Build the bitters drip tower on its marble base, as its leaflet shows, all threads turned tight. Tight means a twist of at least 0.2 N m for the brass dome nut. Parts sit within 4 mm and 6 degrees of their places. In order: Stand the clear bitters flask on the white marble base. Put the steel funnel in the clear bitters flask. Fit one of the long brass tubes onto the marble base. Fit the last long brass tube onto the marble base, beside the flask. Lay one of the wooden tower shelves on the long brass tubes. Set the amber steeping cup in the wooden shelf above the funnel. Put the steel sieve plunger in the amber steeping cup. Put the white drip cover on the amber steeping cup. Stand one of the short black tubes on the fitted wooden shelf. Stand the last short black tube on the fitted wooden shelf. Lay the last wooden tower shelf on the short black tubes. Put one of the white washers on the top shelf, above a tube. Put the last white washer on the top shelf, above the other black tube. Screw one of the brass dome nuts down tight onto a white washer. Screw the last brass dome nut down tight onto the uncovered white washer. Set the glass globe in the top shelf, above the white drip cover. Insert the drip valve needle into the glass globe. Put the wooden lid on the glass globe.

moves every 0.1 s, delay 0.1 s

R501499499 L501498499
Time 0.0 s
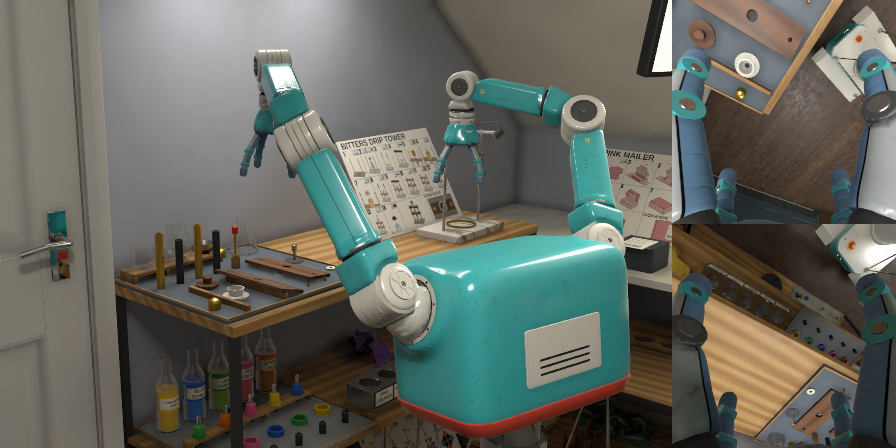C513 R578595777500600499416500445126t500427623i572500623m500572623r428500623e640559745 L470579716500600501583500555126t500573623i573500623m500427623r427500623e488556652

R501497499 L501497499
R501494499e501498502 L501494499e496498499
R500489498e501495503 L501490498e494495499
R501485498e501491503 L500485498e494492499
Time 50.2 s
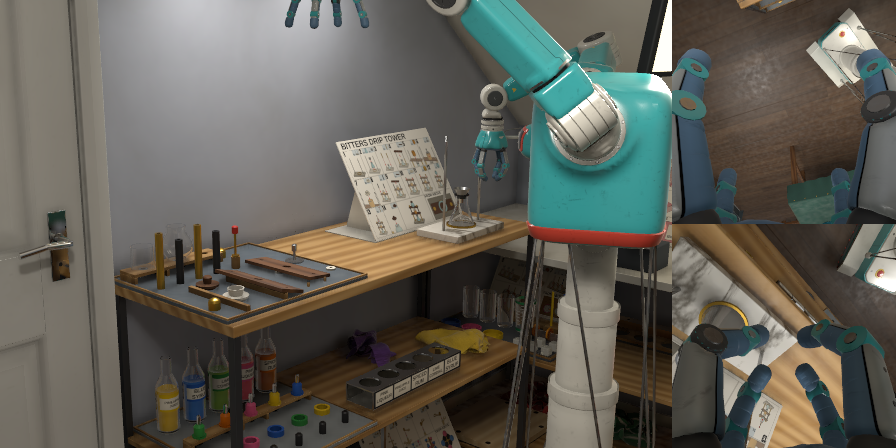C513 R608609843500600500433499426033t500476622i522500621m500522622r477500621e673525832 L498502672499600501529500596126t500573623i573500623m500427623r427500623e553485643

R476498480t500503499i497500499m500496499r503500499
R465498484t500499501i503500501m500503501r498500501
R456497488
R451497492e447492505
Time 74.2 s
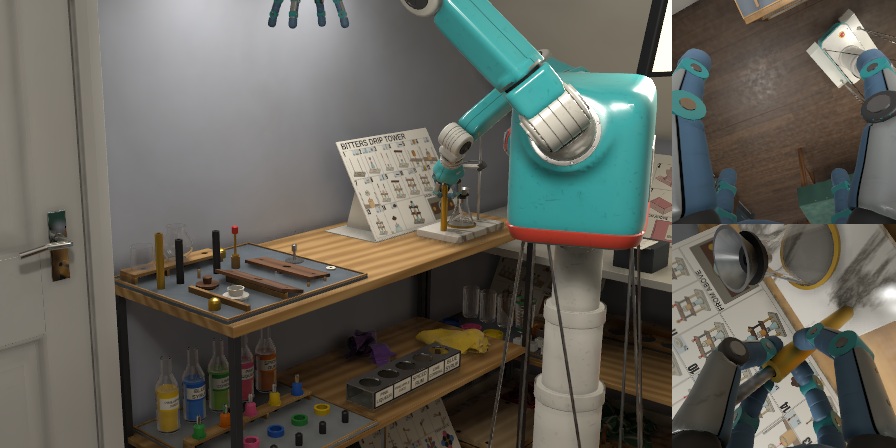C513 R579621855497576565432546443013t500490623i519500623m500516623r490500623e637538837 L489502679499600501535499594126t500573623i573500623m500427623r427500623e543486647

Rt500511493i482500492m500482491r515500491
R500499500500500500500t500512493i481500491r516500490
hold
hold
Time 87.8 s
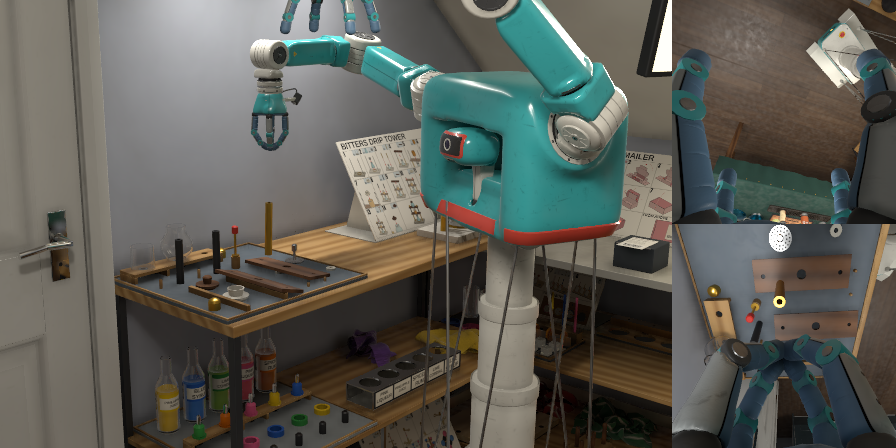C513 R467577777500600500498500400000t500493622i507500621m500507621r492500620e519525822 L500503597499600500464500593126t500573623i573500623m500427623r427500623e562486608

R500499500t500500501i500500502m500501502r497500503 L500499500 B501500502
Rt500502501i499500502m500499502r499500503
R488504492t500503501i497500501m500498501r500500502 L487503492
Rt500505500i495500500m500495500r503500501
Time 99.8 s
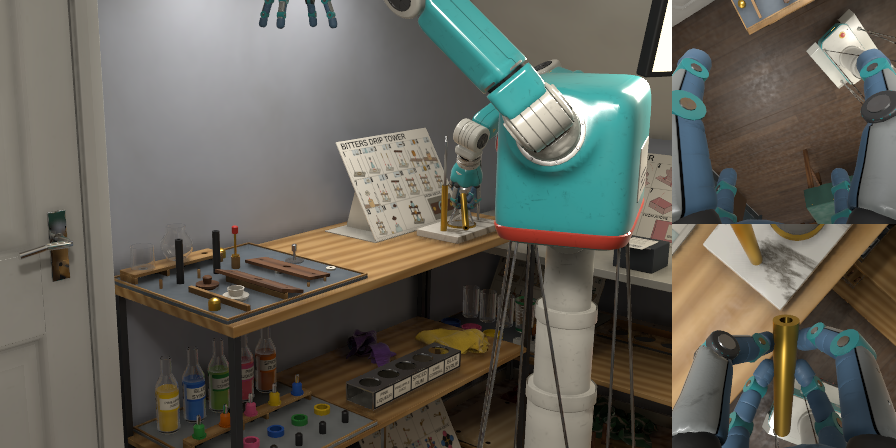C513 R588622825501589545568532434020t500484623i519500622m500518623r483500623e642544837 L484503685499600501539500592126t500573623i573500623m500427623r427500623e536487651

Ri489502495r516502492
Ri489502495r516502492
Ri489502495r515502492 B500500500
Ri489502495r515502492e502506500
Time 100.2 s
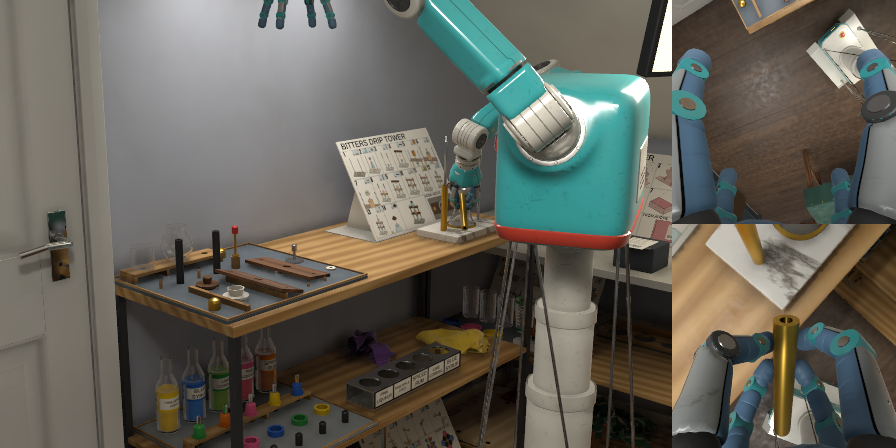C513 R588622825501589545569532435020t500484623i519500622m500518623r483500623e641544837 L484503685499600501539500592126t500573623i573500623m500427623r427500623e536487650

Ri489502495r515502492e505512501
R503499500i489502496r515502493e509515500 L501499501
R507498500i489502496r515502493e510516500 L506496501e502500507
R504498500i489502496r515502493e509518499 Le502500505
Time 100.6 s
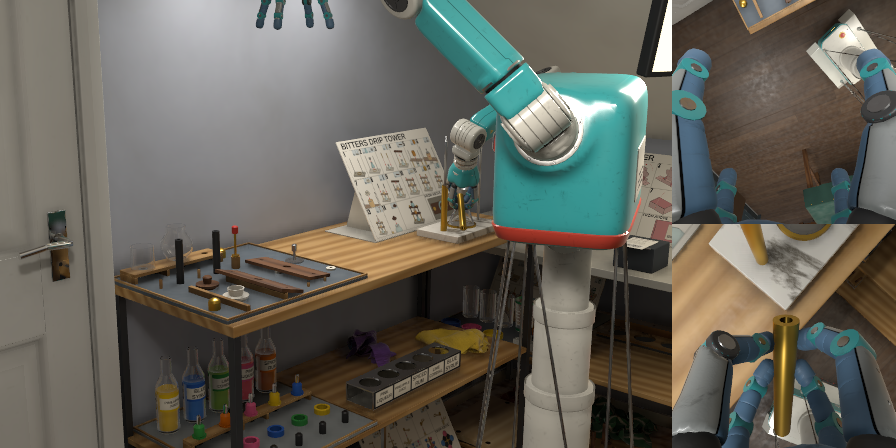C513 R587622825501589545569532435020t500484623i519500623m500518623r483500623e643548838 L483503685499600501538499592126t500573623i573500623m500427623r427500623e536487650

Ri488502495r515502492e508518499
R498499500i488502495r515502493e506520498
Ri489502495r515502493e508522498
Ri489502495r515502493e506524496 L503498498
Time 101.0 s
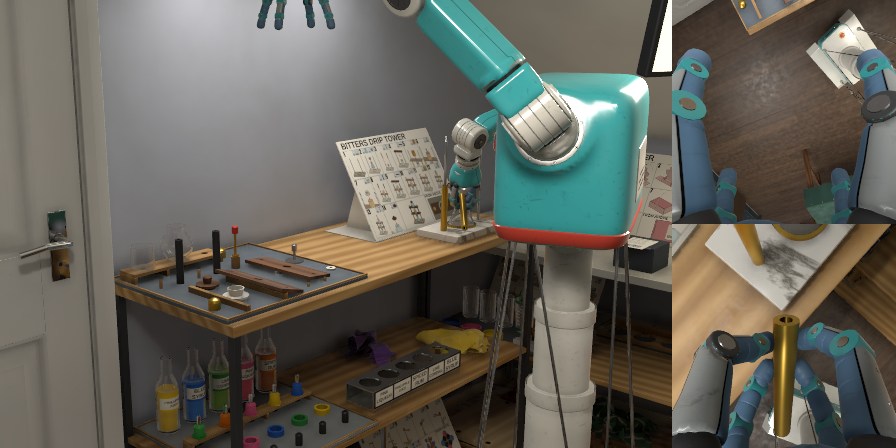C513 R588622825501589545569532435020t500484623i519500623m500518623r483500623e647555837 L483503685499600501539499592126t500573623i573500623m500427623r427500623e537486652

R500499499i489502495r515502492e506526496 L502498497e498501495
R499499499i489502495r515502492e506528494
Ri489502495m500481489r515502492e506528493
R501498500i489502495r515502493e506525493
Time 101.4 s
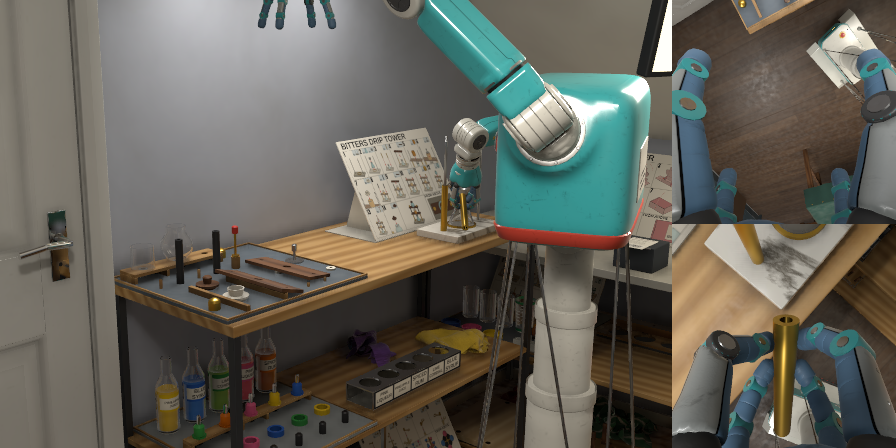C513 R588622825501589545569532435020t500484623i519500623m500518623r483500623e650566835 L483503685499600501539500592126t500573623i573500623m500427623r427500623e536487651

R502496502502498500500i489502495r515502493e504510497
R503493503504494500500i489502495m500481490r515502493e505492502
R503489506507488501500i489502495r515502493
R505485510510483501500i489502495r515502493
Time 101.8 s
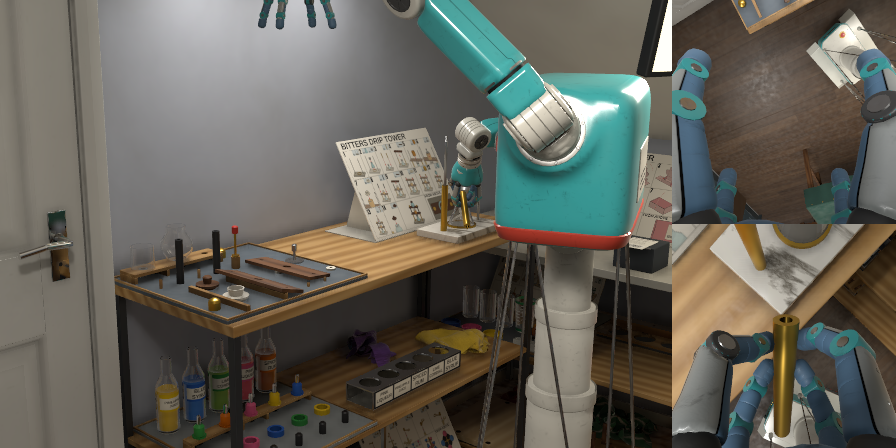C513 R588621826498588548573534441020t500484623i519500623m500517623r483500623e653571834 L484503685499600501539500592126t500573623i573500623m500427623r427500623e536487651

R507483512512480502500i489502496r515502493
R507482512512479503500i489502496r515502493
R506483511511481504500i489502496r515502493
R505484510509483504500i489502495r515502493e525468495
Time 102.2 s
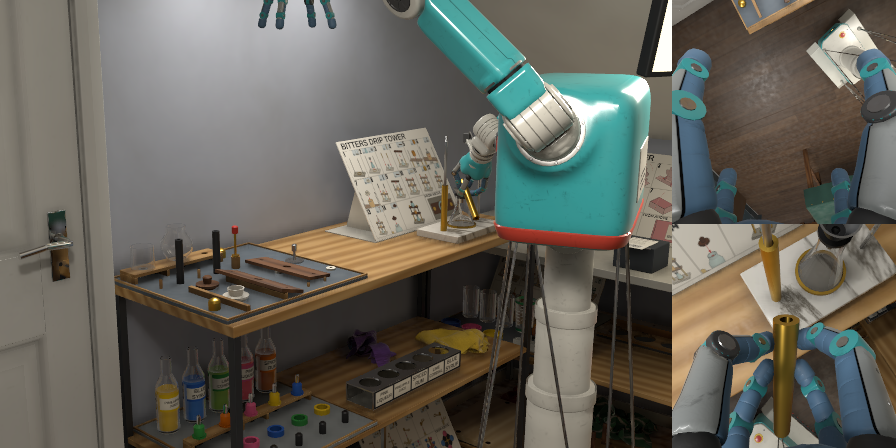C513 R590614831479578559585544471020t500484623i519500623m500517623r483500623e661558834 L484503685499600501539500592126t500573623i573500623m500427623r427500623e536487651

R504487508507485504500i489502495r515502493e529486492
R504489507506487504500i489502495r515502493e533505489
R505490508506489503500i489502495r515502493e533514487
R505490508506490503500i489502495r515502493e531510487
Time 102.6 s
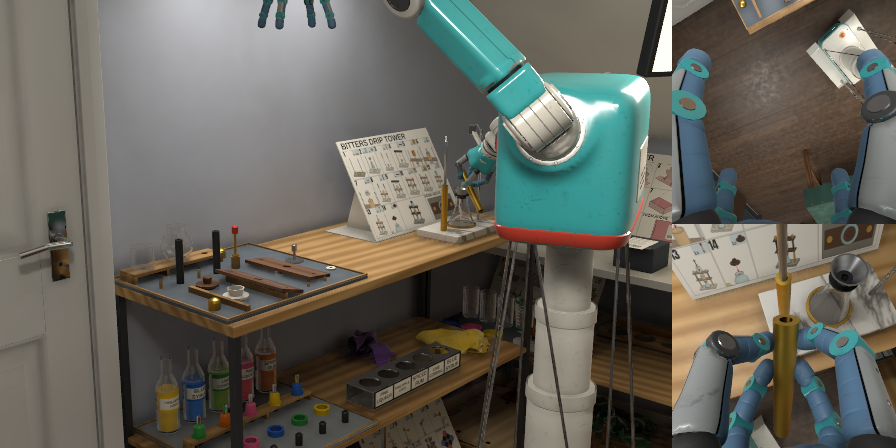C513 R591609835462570560586551495020t500484623i519500623m500517623r483500623e674551831 L484503685499600501539500592126t500573623i573500623m500427623r427500623e536487651

R505489508506489504500i489502495r515502493e530504485
R505487509507486506500i489502495r515502493e539507479
R507485512508483507500i489502495r515502493e545514471
R508483514508481508500i489502495r515502493e548518465
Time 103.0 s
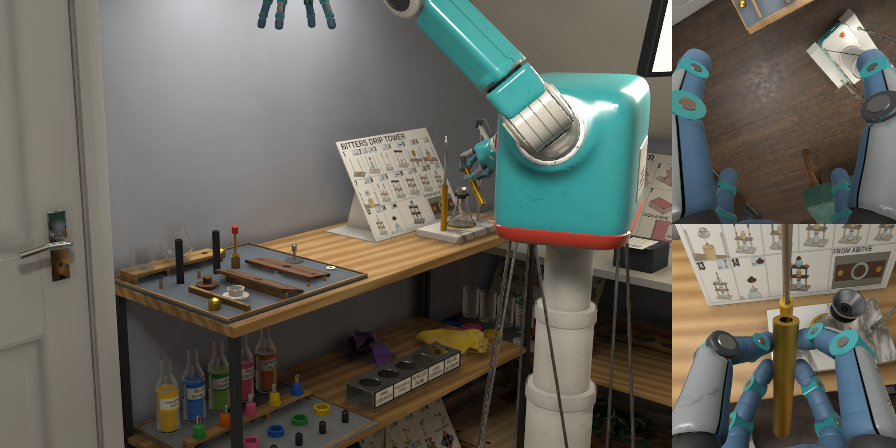C513 R592604838446561558581556516020t500484623i519500623m500517623r483500623e688554824 L483503685499600501539500592126t500573623i573500623m500427623r427500623e536487650

R508481515508479510500i489502495r515502493e542513464
R507481515508478511500i489502495r515502493e533504469
R507481515507478511500i489503495r515502493e521489480
R506481515506479512500i489503495r515502493e510470493
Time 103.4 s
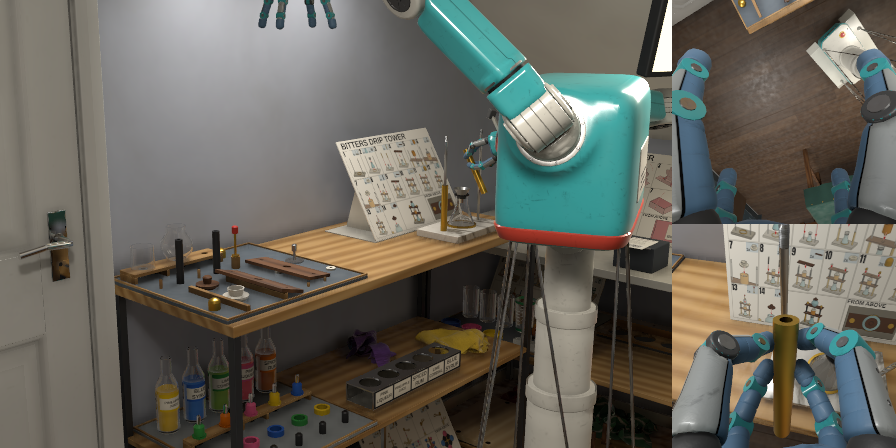C513 R595596844422546543562563546020t500484623i519500623m500517623r483500623e705558809 L484503685499600501539500592126t500573623i573500623m500427623r427500623e536487651

R505480515506480513500i489503495r515502493
R504481513504479513500i489503495r515502493e494476507
R504482513502478512500i489503495r515502493e490488510
R505483513501477512500i489503495r515502493e487493513
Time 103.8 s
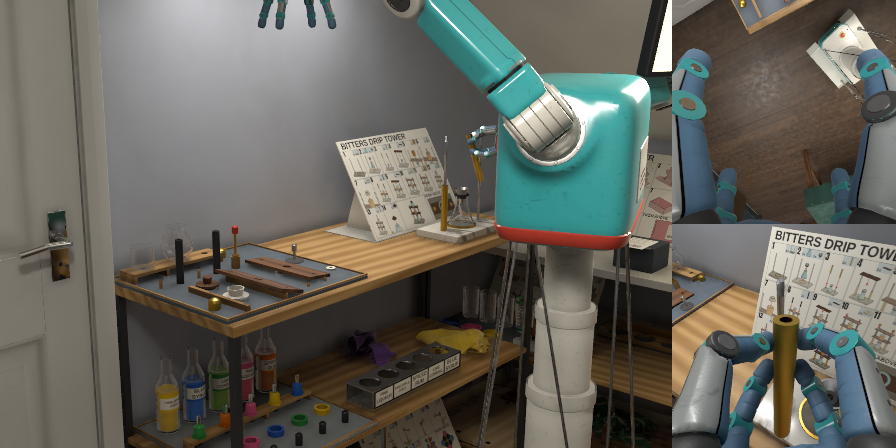C513 R597588851406527519533568565020t500484623i519500623m500517623r483500623e707546808 L484503685499600501539500592126t500573623i573500623m500427623r427500623e536487651

R505482514500477513500i489503496r515502493
R505481514499477513500i489503496r515503493
R505480515498478513500i489503495r515503493 L501499500
R507473520498482511500i489503495r515503493e469494522
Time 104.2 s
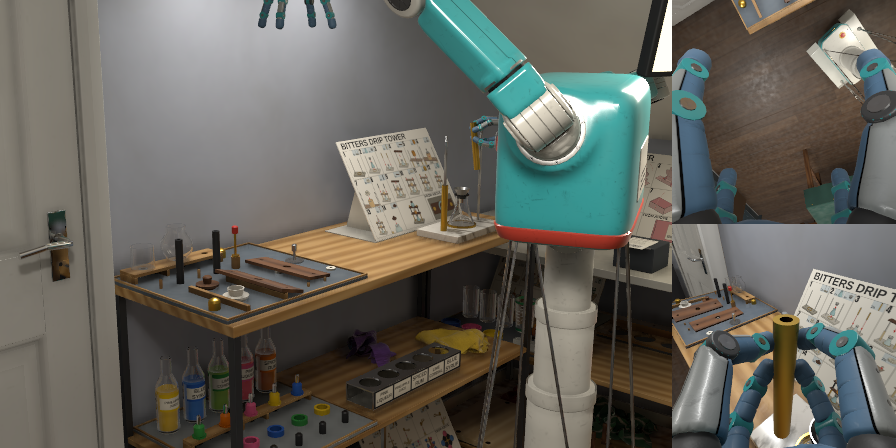C513 R599580856402509485496571570020t500484623i519500623m500517623r483500623e699544816 L484503685499600501539500592126t500573623i573500623m500427623r427500623e536486650

R509464526499487508500i489503495r515503493e470488519
R510458529500492505500i489503495r515503493e477488512
R512455530500497502500i489503495r515503493e482487509
R512454531i489503495r515503493e483486507
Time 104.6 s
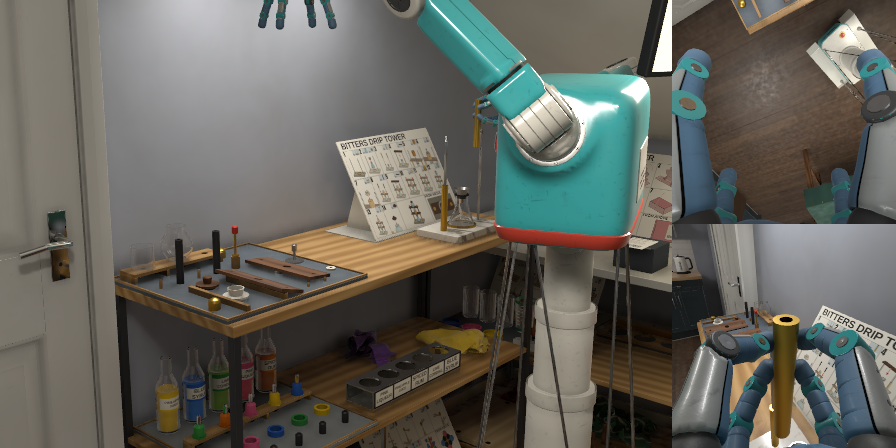C513 R603565868405499469478571567020t500484623i519500623m500517623r483500623e687541824 L484503685499600501539500592126t500573623i573500623m500427623r427500623e536487651

R512455532i489503495r515503493e479489508
R509464527i489503495r515503493e478494509
R506476520i489503495r515503493e482500508
R506483515i489503495r515503493e486504507
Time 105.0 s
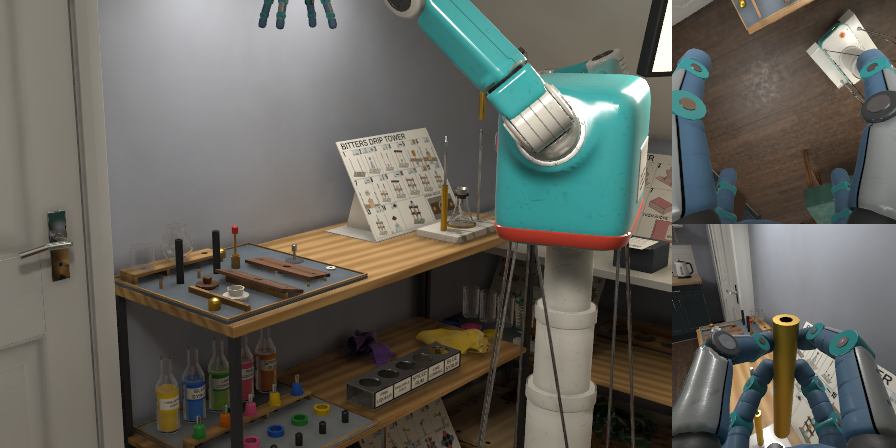C513 R607548880405500469478571567020t500484623i519500623m500517623r483500623e679536827 L484503685499600501539500592126t500573623i573500623m500427623r427500623e536487650

R506490513i489503495r515503493e486507507
R505503512i489503495r515503493e487516507
R503512509i489503495r515503493e490518506
R501514504499500500500i489503495r515503493e495513504
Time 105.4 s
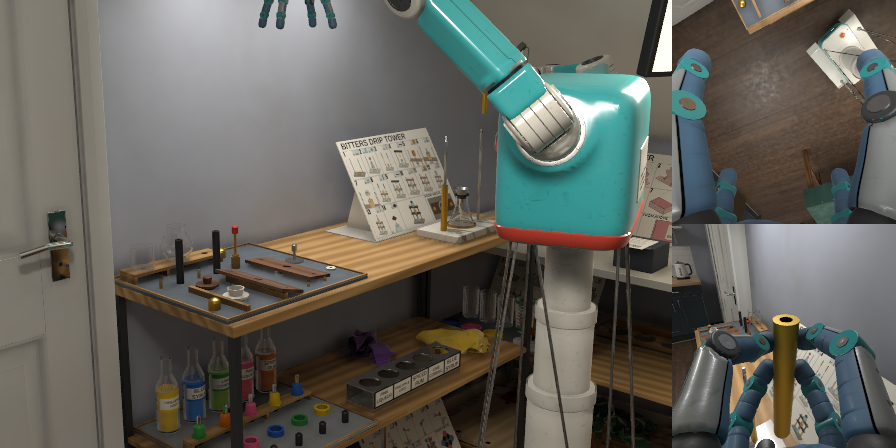C513 R610547886405499469478571567020t500484623i519500623m500517623r483500623e673540831 L484503685499600501539500592126t500573623i573500623m500427623r427500623e536487650

R500510501i489503495r515503493e498506501
Ri489503495r515503492
Ri489503495r515503492
Ri489503495r515503492
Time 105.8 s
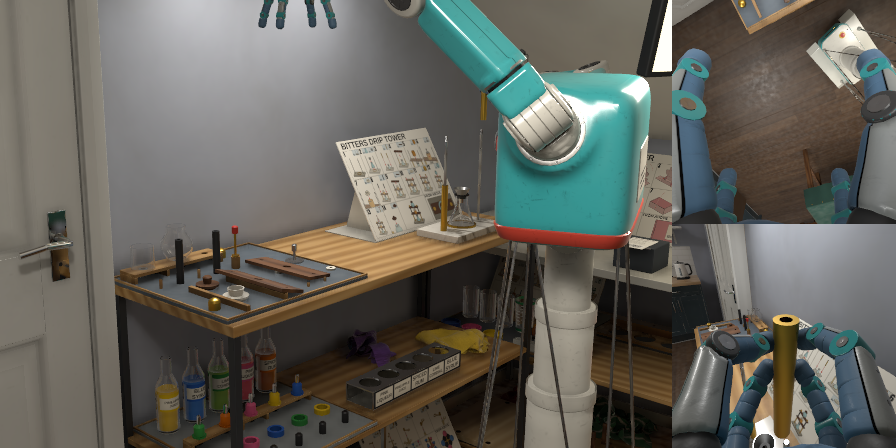C513 R610550887405499469478571567020t500484623i519500623m500517623r483500623e671543832 L484503685499600501539500592126t500573623i573500623m500427623r427500623e536486650

Ri489503495r515503493
R500499499i489503495r515503493
R500501499i489503495r515503493
R500504500i489503495r515503493
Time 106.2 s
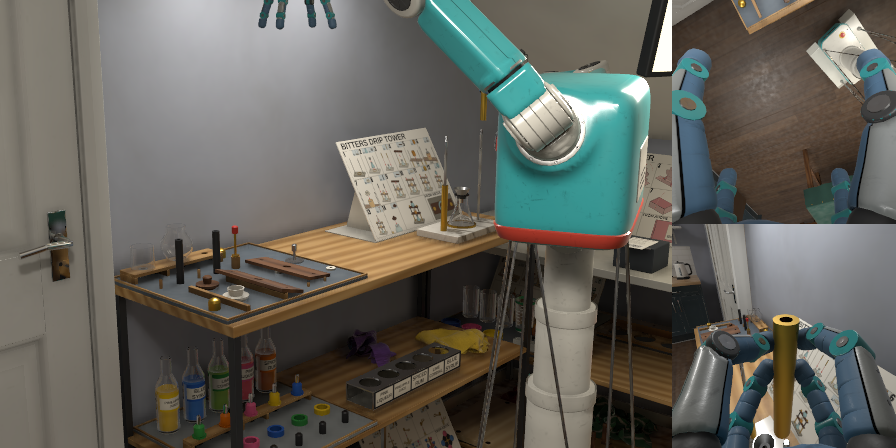C513 R609551886405499469478571567020t500484623i519500623m500517623r483500623e671543832 L484503685499600501539500592126t500573623i573500623m500427623r427500623e536486650

R500505501i489503495r515503493
R500504501i489503495r515503493e496501502
R500504500i489503495r515503493e497501502
R500504500i489503495r515503492e497502502
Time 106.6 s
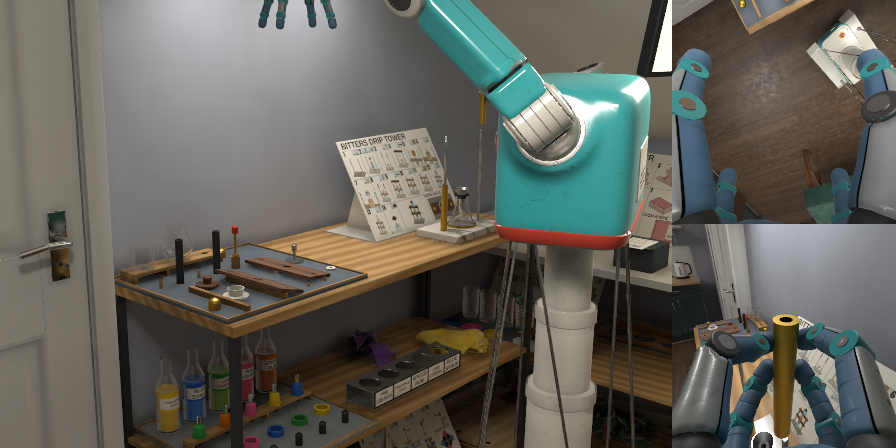C513 R609553887405499469478571567020t500484623i519500623m500517623r483500623e670545832 L484503685499600501539500592126t500573623i573500623m500427623r427500623e536486650

R500504501i489503495r515503492e497503501
R500504501i489503495r515503492e496502502
R500504500i489503495r515503493
R500504500501500500500i489503495r515503493
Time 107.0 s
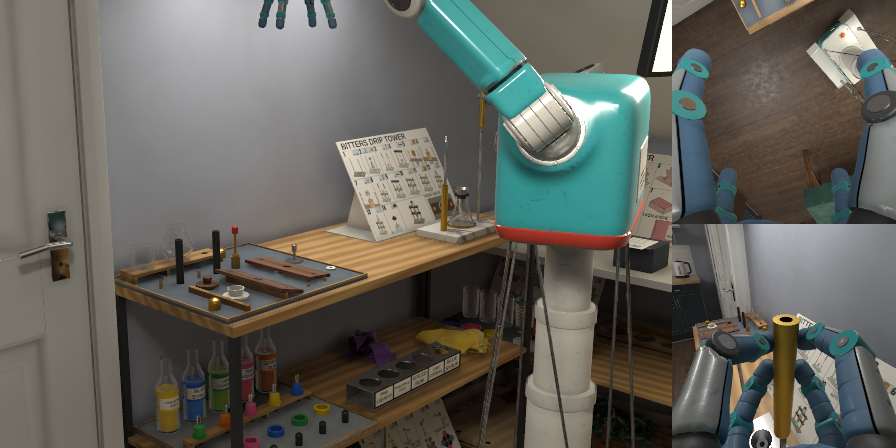C513 R609556887405499469478571567020t500484623i519500623m500517623r483500623e669545833 L484503685499600501539500592126t500573623i573500623m500427623r427500623e536487650

R500504500i489503495r515503493
R500504500i489503495r515503493
R501504499i489503495r515503493
R501504499i489503495r515503493e498500502
